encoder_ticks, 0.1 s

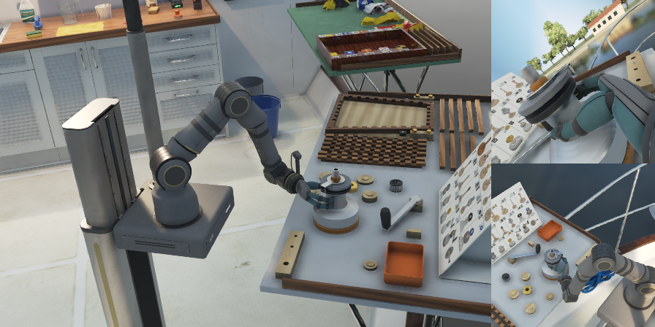R joints -37 44 6 118 77 -85 68, 499 128 89, 99 4 -10, 4 -100 0, 64, tips 13 2 105, 18 78 106, 3 80 106. Torso joints 576. Base. Camera 727 -1302 1003, -28 83 -48, 96 28 -8
1631,2553,2117,3387,2923,1079,2818,64,13,2,105,18,78,106,3,80,106,576,0,0,2048

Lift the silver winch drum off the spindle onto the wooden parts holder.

1635,2558,2113,3375,2916,1086,2811,62,13,2,105,18,78,106,3,80,106,576,0,0,2048
